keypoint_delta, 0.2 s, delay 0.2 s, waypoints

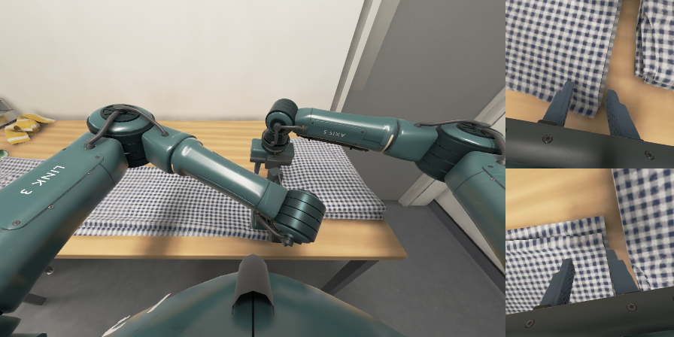R 38 383 387, -12 98 15, 99 13 -1, 42. L 40 405 238, -13 87 47, 99 15 0, 42. Base. Head 0 43. Camera 1279, 0 68 73, 100 0 0

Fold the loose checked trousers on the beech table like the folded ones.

R501506501 L500503500499500501499500500 B500500500
